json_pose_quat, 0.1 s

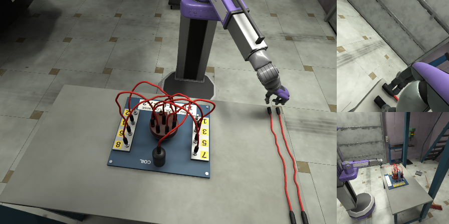R 609 392 58, 4 3 -100, -16 99 2, 28, tips 15 26 122, 23 69 123, 6 69 123, -8 31 78, -18 33 70. Base. Camera 1277 -67 823, -57 -5 -82, -12 99 2
{"arm": {"position": [0.609, 0.392, 0.058], "rotation": [0.020, -0.078, 0.997, 0.012], "gripper": 0.028, "thumb": [0.015, 0.026, 0.122], "index": [0.023, 0.069, 0.123], "middle": [0.006, 0.069, 0.123], "ring": [-0.008, 0.031, 0.078], "little": [-0.018, 0.033, 0.070]}, "base": [0.000, 0.000, 0.000]}

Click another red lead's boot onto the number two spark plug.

{"arm": {"position": [0.638, 0.405, 0.050], "rotation": [0.005, -0.025, 1.000, -0.016]}}
